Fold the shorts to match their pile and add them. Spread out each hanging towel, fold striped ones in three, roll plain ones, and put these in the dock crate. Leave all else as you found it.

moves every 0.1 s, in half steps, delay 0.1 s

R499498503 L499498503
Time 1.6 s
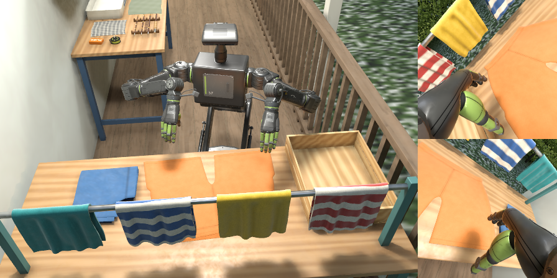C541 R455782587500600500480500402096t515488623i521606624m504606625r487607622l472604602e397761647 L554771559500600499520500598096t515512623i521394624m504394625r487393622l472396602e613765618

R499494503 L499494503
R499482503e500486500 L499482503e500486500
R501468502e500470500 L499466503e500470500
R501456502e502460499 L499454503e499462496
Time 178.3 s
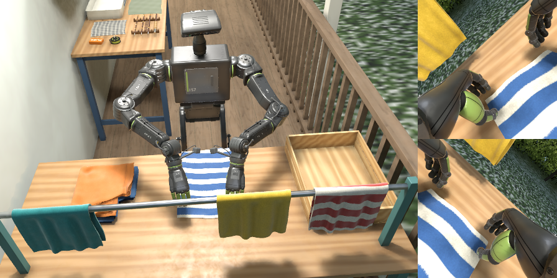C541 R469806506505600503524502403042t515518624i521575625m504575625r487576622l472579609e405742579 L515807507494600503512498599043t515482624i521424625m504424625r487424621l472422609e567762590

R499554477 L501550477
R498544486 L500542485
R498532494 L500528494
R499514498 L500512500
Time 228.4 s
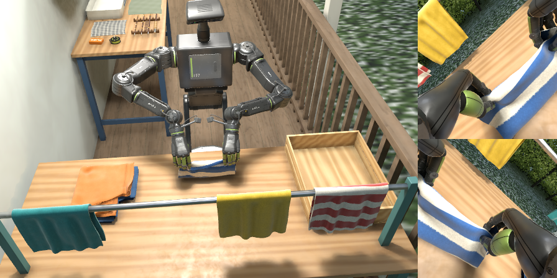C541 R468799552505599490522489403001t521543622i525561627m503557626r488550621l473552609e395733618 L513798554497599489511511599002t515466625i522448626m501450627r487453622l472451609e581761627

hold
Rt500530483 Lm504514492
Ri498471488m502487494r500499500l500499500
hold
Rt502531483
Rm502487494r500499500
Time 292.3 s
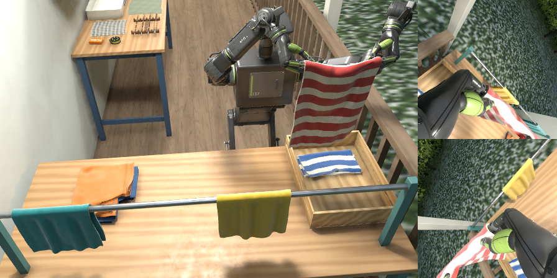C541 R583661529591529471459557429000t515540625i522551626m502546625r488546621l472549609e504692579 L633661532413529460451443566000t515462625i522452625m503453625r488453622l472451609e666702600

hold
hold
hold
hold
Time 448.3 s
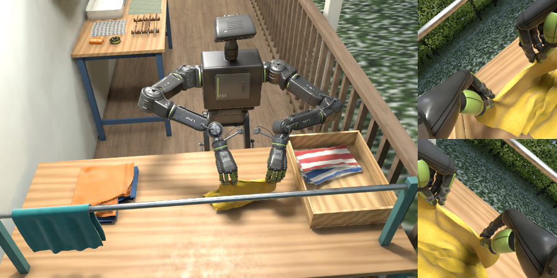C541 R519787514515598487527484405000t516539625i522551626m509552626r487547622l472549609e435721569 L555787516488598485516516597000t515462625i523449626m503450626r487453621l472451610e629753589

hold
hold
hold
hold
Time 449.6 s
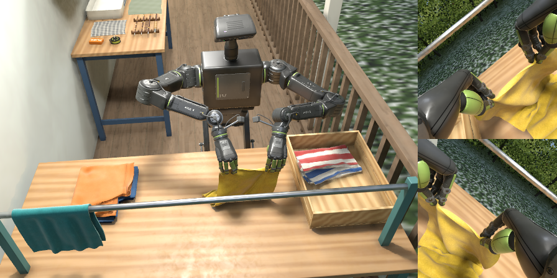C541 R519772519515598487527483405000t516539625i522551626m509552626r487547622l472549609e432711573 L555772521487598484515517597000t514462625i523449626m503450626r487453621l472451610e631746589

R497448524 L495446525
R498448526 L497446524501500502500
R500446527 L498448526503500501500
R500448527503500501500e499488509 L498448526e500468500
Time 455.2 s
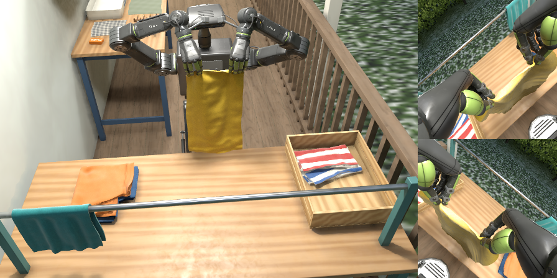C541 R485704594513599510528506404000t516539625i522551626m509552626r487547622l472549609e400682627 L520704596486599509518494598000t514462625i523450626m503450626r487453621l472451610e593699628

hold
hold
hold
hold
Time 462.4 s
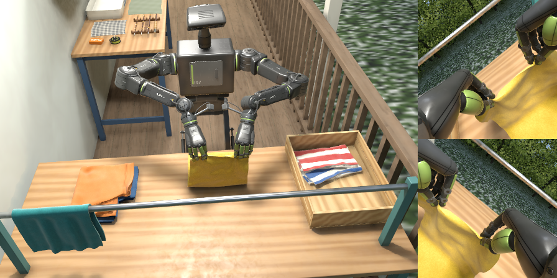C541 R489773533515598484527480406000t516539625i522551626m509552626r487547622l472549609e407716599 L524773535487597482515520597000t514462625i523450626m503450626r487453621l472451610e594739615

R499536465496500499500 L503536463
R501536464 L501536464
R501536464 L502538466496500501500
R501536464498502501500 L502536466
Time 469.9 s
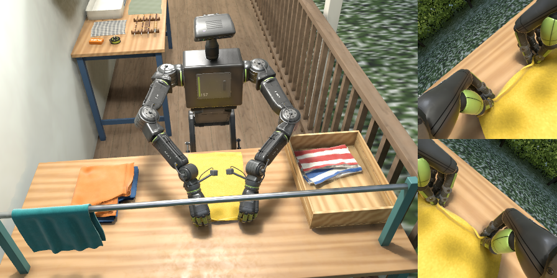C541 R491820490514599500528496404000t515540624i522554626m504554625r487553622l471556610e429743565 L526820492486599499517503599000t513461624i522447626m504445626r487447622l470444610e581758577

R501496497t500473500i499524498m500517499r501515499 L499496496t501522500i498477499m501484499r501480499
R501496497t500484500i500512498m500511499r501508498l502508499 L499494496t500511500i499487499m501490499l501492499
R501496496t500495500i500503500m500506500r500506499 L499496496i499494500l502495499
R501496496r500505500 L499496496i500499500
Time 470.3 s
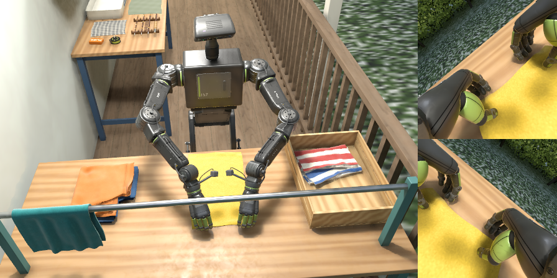C541 R491820488514599500528496404045t515516624i521578625m504575625r488573622l472578610e430744565 L526819490486599499517504599044t515483624i521423625m504425625r488423622l471423610e580758577

R501498497 L497498497
R503498497t500501500 L499496496i500501500
R503496497 L499496496
R501496496 L499496496
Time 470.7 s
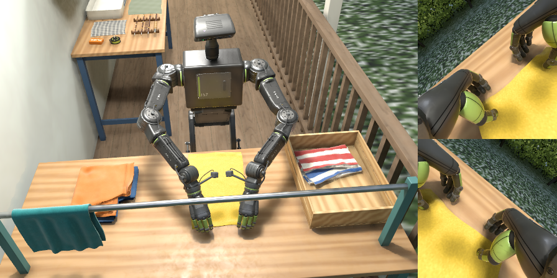C541 R492820487514599500528496404045t515517624i521577625m504576625r488577622l473579609e432745565 L526819489486599499517503599044t515483624i521423625m504424625r488423621l473421609e578758576

R501496496 L499496496
R501498497 L499496496
R501496497 L499496496
R501496497 L499498496
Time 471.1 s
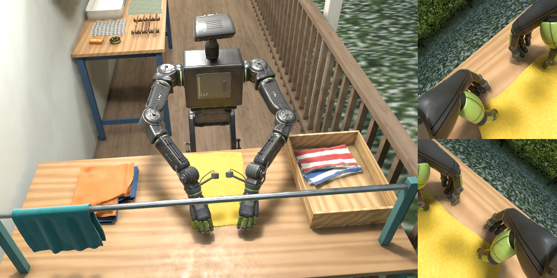C541 R492820485514599500528496404044t515517624i521577625m504576625r488577622l473579609e433746564 L525819487486599499517503599044t515483624i521424626m504424625r488423621l473421609e577758576

L499498498
hold
hold
hold
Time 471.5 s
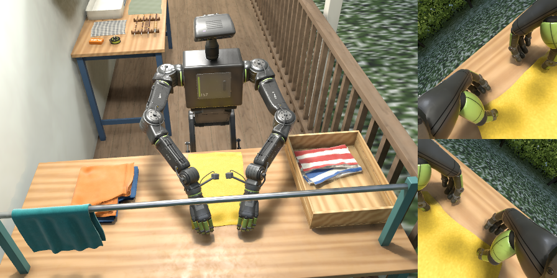C541 R492820484514599500528496404044t515517624i521577625m504576625r488577622l473579609e433746564 L525819486486599499517504599044t515483624i521424626m504424625r488423621l473421609e576758575

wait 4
R497488505 L501490504499500498500
R495480506499500503500 L504480505497500499500
R492470507497500503500e492474500 L506470506497500497500
R490464509 L509466510497500497500
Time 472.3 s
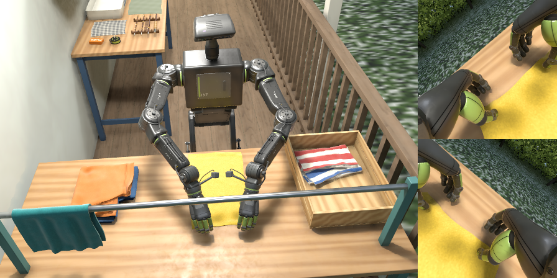C541 R491817485512599499528496404044t515517624i521577625m504576625r488577622l473579609e432743564 L526816487488599497517505599044t515483624i521424626m504424625r488423621l473421609e578756576

R488458508497500503500 L509462510497500497500
R490460507497500503500 L511462507497498497500
R492468507 L506468506
R494478506498500501500 L506476505499500498500
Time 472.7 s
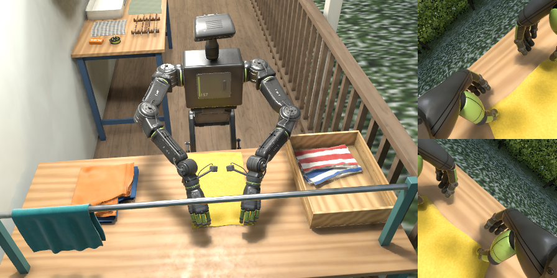C541 R489809486511599497528494404044t515517624i521577625m504576625r488577622l473579609e428737565 L528809488490599495516506599044t515483624i521424626m504424625r488423621l473421609e582753576

R497486503 L503488503
hold
hold
hold
R499504504t500505500i500495500m500495500r500495500l500496500 L499504503t500495500i500505500m500505500r500505500l500505500
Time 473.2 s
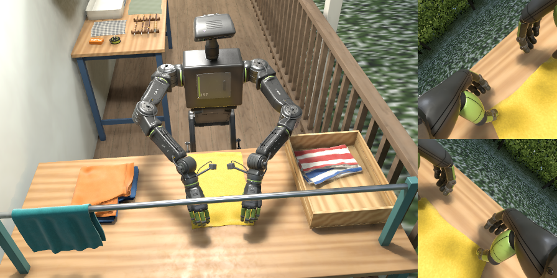C541 R489808486511599496528494404044t515517624i521577625m504576625r488577622l473579609e427736565 L529808488490599495516506598044t515483624i521424626m504424625r488423621l473421609e582752576

R499510504 L497510503
R499518504502500499500i500495500m500495500r500495500 L495516504501500502500t500495500i500505500m500505500r500505500l500505500
R499524504t500502500i500498500m500499500l500497500 L495520504t500497500m500501500l500503500
R497526505502500499500t501514497i500492498m500496499 L495524504503498501500t501486497i500508498m500503499
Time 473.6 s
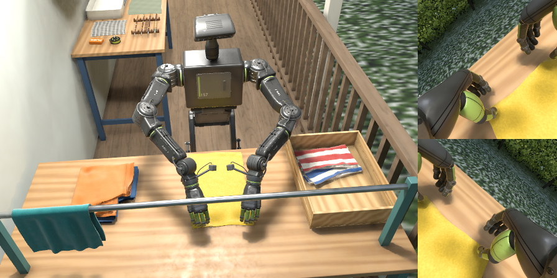C541 R488811486511599497528494404035t515522624i521571625m504571625r488572622l473575609e428738565 L528811488489599496516506599034t515478624i521429626m505429625r488428621l473426609e581754576

R497526505502502499500t500505499i500497499m500498499 L495524504t500496499i500503499m500501499e487508498
R497526505502502499500t501514497i500492499m500495499 L493524504503500501500t500501500i500499500m499500500e484508495
R497524505502500499500t499494502i500504502m500501501 L495520504
R499520504502500499500t499493502i500504501 L495518506501500502500
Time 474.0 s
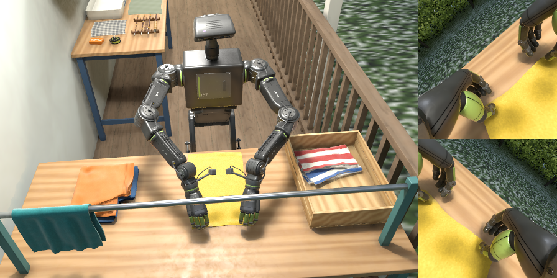C541 R488818487511599499527496404019t516533622i521565625m504568625r488571622l473573609e428742565 L526817488489599498516504599029t515475624i521431625m504430625r488429621l473427609e579756576

R501512504 L497512503501498502500
R501506504m500501500 L499504503
R499500504e510496497
Re508496498
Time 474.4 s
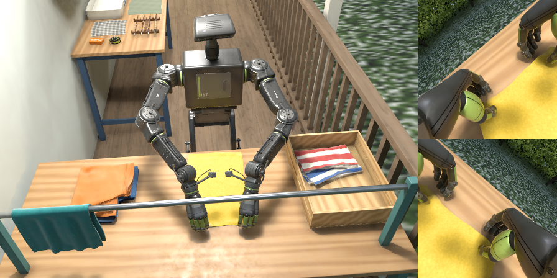C541 R488820487512599500527497404031t515524625i521570625m504570625r488571622l473573609e429743565 L526819489488599498515504599031t515476624i521430625m504430625r488429621l473427609e579757576

hold
R499500503 L499500503
R499508503 L499508503
R501516504 L497516503
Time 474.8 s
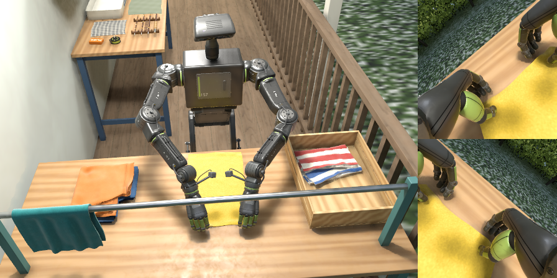C541 R488820487512599500527497404031t515524625i521570625m504570625r488571622l473573609e430743565 L526819489488599498515504599031t515476624i521430625m504430625r488429621l473427609e578758576

R503516503 L497516503
R503508503 L499508503
R501510504 L499508503
Lt500501501
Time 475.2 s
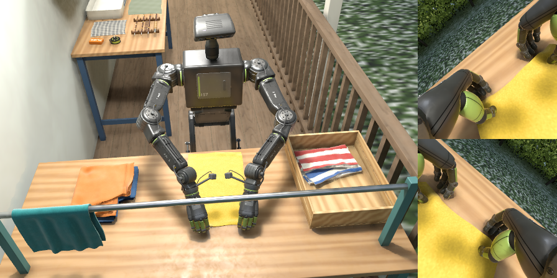C541 R488822487512599500527496404032t514523624i521570625m504570625r488571622l473573609e430745565 L526821489488599498515504599031t515476624i521430625m504430625r488429621l473427609e577759576

R501508502t502500500
hold
Lt501502500
Rt502501500 L501506504t501502500
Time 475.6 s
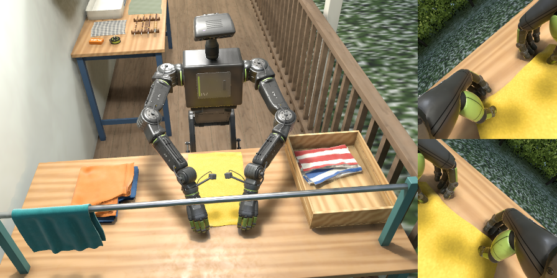C541 R488822487512599500527497404032t514523624i521570625m504570625r488571622l473573609e431745565 L526821489488599498515504599031t514476624i521430625m504430625r488429621l473427609e577759576

hold
Lt502502501
R501506504500500500500
Rt502502500
R501506504
hold
Lt501503501
hold
Rt501505500i500495500m500495500r500495500l500496500 Lt501496500i500504500m500505500r500505500l500505500
R500506506 L500506506t500495500
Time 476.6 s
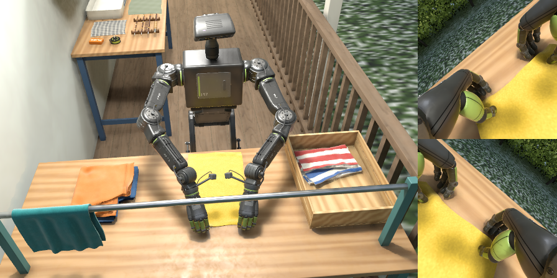C541 R488822487511599500527497404032t515523624i521570625m504570625r488571622l473573609e431745565 L526821489488599498515504599031t515476625i521430625m504430625r488429621l473427609e577759576

R499506509t500504500i500495500m500495500r500494500l500495500 L500506508t500495500i500504500r500505500l500505500
R499506509t500504500i500495500m500495500r500494500l500495500 L500506508t500495500i500504500m500505500r500505500l500505500
R499506509t500503500i500495500m500495500r500494500l500495500 L500506508t501495500i500504500r500505500l500505500
R499506509t501503500i500495500m500495500r500494500l500494500 L500506508t501495500i500504500m500505500r500505500l500505500
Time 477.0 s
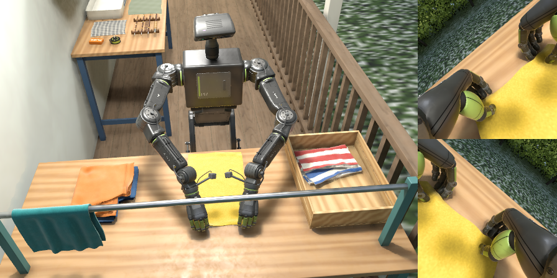C541 R488823488512599500527497404020t514528624i521564625m504563625r488563622l472567610e429744565 L526821490488599498515504599020t514471625i521436625m504436625r488436621l473434609e578759576

R498506507t501503501i500495500m500495500r500494500l500494500 L500506508t501495500i500505500m500505500r500505500l500505500
R499506509i500495500m500495500r500494500l500494500 L502506508t500495500m500505500r500505500l500505500
R499506509t501503501i500494500m500495500r500494500l500494500 L502506508t501495500i500505500m500505500r500505500l500505500
R497506509t501505500i500494500m500494500r500494500l500494500 L501506510t500495500i500505500m500505500r500505500l500505500
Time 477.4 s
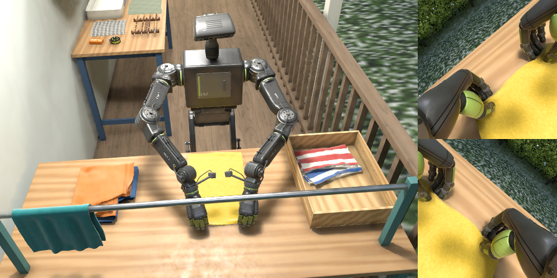C541 R488822489512599500527497404009t514533624i521558626m504557626r488556622l472559610e428744565 L526821491488599498515504599010t515466625i521441625m504442625r488442622l472441609e580759577

R497508511t501505500i500494500m500494500r500494500l500494500 L501506510t500494500i500505500m500505500r500505500l500505500
R499508511t500505500i500493499m500494500r500494499l500494500 L502508508t500495500i500505500m500505500r500505500l500505500
R497508511t500505500m500494499l501494500 L502508508t501494500i500506500m500506500r500505500l500505500
Ri500497499m500494499 L502508508t500498499i500507499m501507499r500505500l500505500
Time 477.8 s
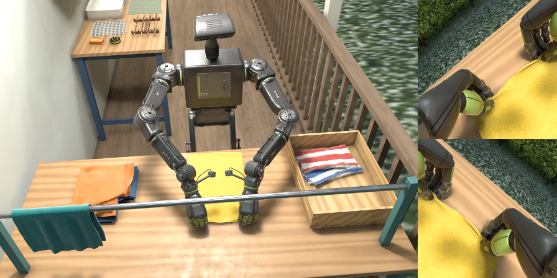C541 R488822490512599499527496404002t515536625i521554627m504552627r487549622l472552610e427743565 L526821492488599498515504599001t515462625i521445626m503446626r488448622l472447609e581759577

Rt502517494i499487495m500494496 Lt500497499i500506499m501505499r500504500
Rt504531486i498479491m501489494r500499500 Lt502481493i499512495m501507496
Rt506541477i497473487m502486492 L502508506t504466485i498518492m501509494
R497508505 Lt506456476i498523488m501512492
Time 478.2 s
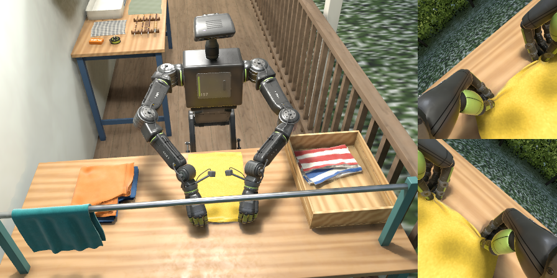C541 R488822490512599499527496404000t515537625i521554627m503551626r487547621l473549610e427743565 L526821492488599497515504599000t515462625i521448626m504449626r488453622l472451609e581759577

Rt506540478 Lm501512493
hold
Rm504488493 Li497525488
Lt506459477
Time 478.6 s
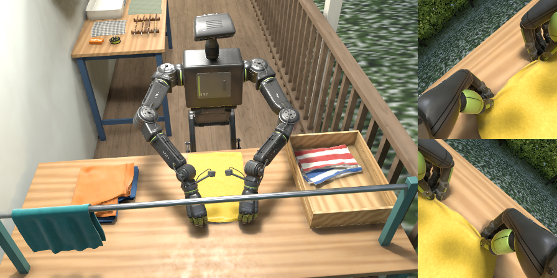C541 R488822490512599499527496404000t515538625i522554627m501550626r487547621l473549610e427743565 L526821492488599498515504599000t515459625i522447627m503449625r488453622l472451609e581759577

hold
Li497525488
hold
R497506505 L501506504
R497500505 L501500504
R498492507 L501492504
R498480507498502501500 L502480506499500498500
R500470506 L502470506497500499500
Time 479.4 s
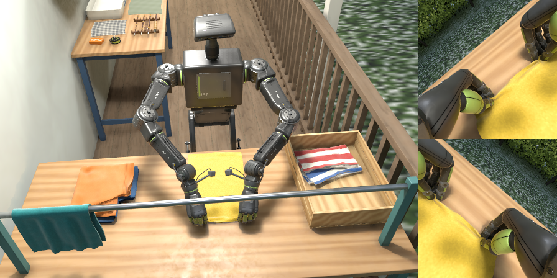C541 R487822491512599500527497404000t515538625i522554627m502550626r487547621l473549610e426742565 L526821493488599498515504599000t515459625i522446627m503449626r488453622l472451609e582758578

R501466510496500501500 L500466508496498499500
R498468515496500499500 L500470515494498500500
R498474520493502498500 L500474519493500498500
R498480526492502500500 L499480525491500499500
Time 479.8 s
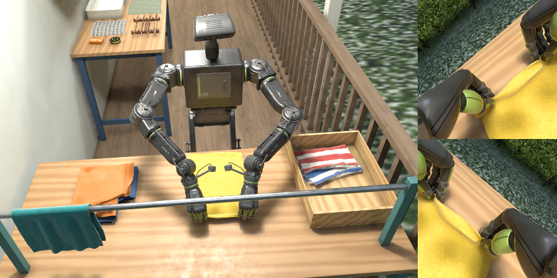C541 R487815493512599496526493404000t515538625i522554627m502550626r487547621l473549610e422738566 L526814494489599494514507599000t515459625i522446627m503449626r488453622l472451609e586756579

R497486530492500500500 L499486530491500499500
R497492532491500499500 L497494532492500500500
R497502532492500500500 L497502532492500500500
R497510530492500500500e485512505 L499510532494500500500
